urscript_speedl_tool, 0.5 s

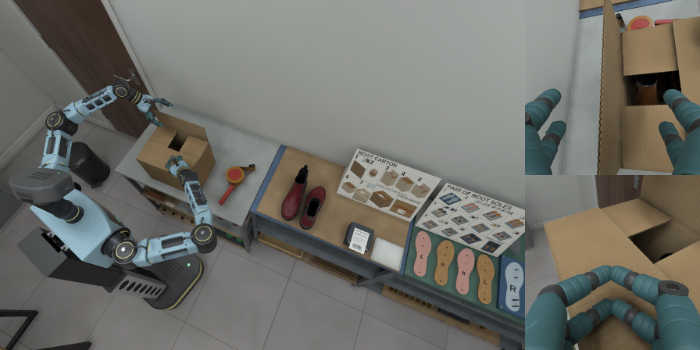R -458 1220 687, -55 49 67, 77 0 64, 0, tips 19 -6 128, 19 4 127, -19 5 125, -19 -6 126. L -503 1102 897, 61 79 -3, -37 26 -89, 99, tips 19 57 131, 19 -58 131, -19 -58 131, -19 58 131. Base. Camera 1482, 0 89 45, 100 0 0

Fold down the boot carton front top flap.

speedl(in_tool([0.000, -0.001, 0.000, 0.00, 0.00, 0.00]), a=5) # right
rq_move(255) # right
set_thumb([0.000, 0.010, -0.006]) # right
set_index([0.000, -0.014, -0.011]) # right
set_middle([0.000, -0.014, -0.010]) # right
set_ring([0.000, 0.014, -0.011]) # right
speedl(in_tool([0.001, 0.001, -0.001, 0.00, 0.00, 0.00]), a=5) # left
rq_move(28) # left
set_thumb([0.000, 0.000, 0.000]) # left
set_index([0.000, 0.000, 0.000]) # left
set_middle([0.000, 0.000, 0.000]) # left
set_ring([0.000, 0.000, 0.000]) # left
set_base([0.000, 0.000, 0.000])
